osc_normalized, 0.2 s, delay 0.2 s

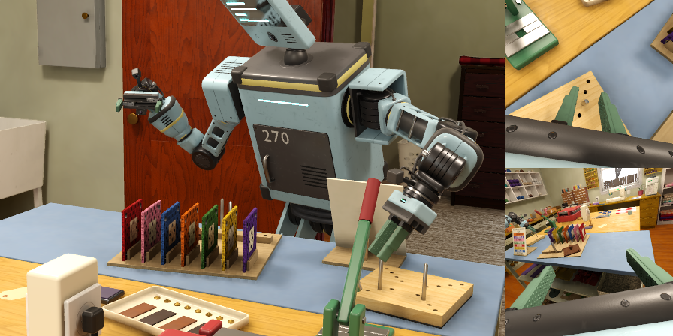R 257 -479 261, 77 62 -17, 63 -78 1, 110. L 618 555 105, 47 -36 -81, -61 -79 0, 32. Base. Camera 1864 1159 548, -79 -58 -20, -60 80 2

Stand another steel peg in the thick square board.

[0.000, 0.000, 0.000, 0.000, 0.000, 0.000, -1.00, 0.003, -0.272, 0.077, -0.041, 0.052, 0.100, 0.64, 0.000, 0.000, 0.000]
